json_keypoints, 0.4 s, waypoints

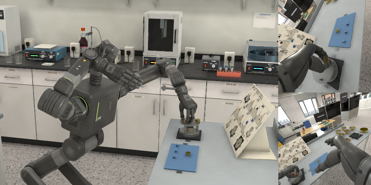R 369 -139 373, 52 63 -58, 82 -56 13, 96, tips 15 -12 123, 21 106 124, 4 106 125, -13 107 122, -28 104 102. L 500 184 96, 0 0 -100, -87 50 0, 15, tips 19 -32 124, 23 -63 125, 5 -60 124, -10 -41 57, -21 -41 52. Base. Camera 1179 -1576 819, -46 84 -29, 88 48 1
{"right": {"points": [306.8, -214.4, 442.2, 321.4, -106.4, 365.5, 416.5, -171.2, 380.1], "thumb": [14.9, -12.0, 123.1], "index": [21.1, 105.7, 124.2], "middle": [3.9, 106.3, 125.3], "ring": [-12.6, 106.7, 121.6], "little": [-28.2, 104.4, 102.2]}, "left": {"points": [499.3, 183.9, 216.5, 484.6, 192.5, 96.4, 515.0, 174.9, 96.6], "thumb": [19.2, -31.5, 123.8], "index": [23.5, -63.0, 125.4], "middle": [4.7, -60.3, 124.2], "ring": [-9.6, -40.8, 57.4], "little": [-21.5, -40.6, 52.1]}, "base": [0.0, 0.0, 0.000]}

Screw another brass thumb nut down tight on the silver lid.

{"right": {"points": [306.9, -214.7, 441.8, 321.5, -106.6, 365.2, 416.6, -171.4, 379.7]}, "left": {"points": [499.6, 183.7, 216.8, 493.0, 190.6, 96.8, 507.2, 176.0, 96.9], "thumb": [16.5, -62.6, 109.8], "index": [20.9, -43.8, 118.4], "middle": [5.0, -47.6, 118.3], "ring": [-10.1, -41.3, 56.9], "little": [-21.5, -41.6, 51.2]}, "base": [-0.2, -0.2, 0.000]}
